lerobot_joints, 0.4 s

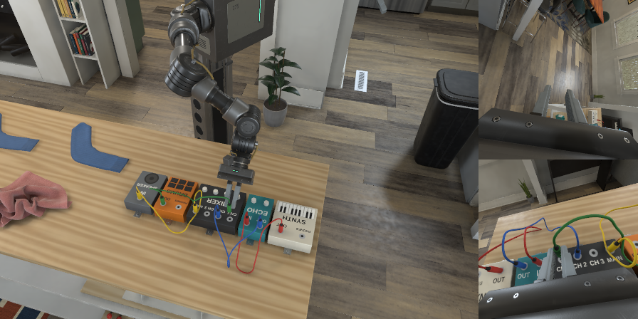R joints 96 43 -128 82 -68 -40 14, 623 -565 116, 38 -67 -64, -87 -50 0, 12. L joints 16 117 -12 126 -31 3 -12, 485 468 388, 75 -19 -64, 30 -76 58, 28. Torso joints 784. Base. Camera 1155 -1055 1058, -50 49 -71, 70 71 0
{"right_j1.pos": 96.4, "right_j2.pos": 42.6, "right_j3.pos": -127.5, "right_j4.pos": 82.0, "right_j5.pos": -68.3, "right_j6.pos": -40.1, "right_j7.pos": 13.7, "right_grip.pos": 11, "left_j1.pos": 16.3, "left_j2.pos": 117.4, "left_j3.pos": -11.9, "left_j4.pos": 126.4, "left_j5.pos": -31.4, "left_j6.pos": 2.7, "left_j7.pos": -11.5, "left_grip.pos": 26, "t1.pos": 783.7, "forward.pos": 0.0, "left.pos": 0.0, "turn_left.pos": 0.0}

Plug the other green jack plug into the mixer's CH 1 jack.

{"right_j1.pos": 92.7, "right_j2.pos": 42.9, "right_j3.pos": -123.9, "right_j4.pos": 80.2, "right_j5.pos": -67.9, "right_j6.pos": -42.7, "right_j7.pos": 12.0, "right_grip.pos": 0, "left_j1.pos": 16.2, "left_j2.pos": 117.5, "left_j3.pos": -11.8, "left_j4.pos": 126.4, "left_j5.pos": -31.4, "left_j6.pos": 2.8, "left_j7.pos": -11.4, "left_grip.pos": 26, "t1.pos": 783.2, "forward.pos": 0.0, "left.pos": 0.0, "turn_left.pos": 0.0}
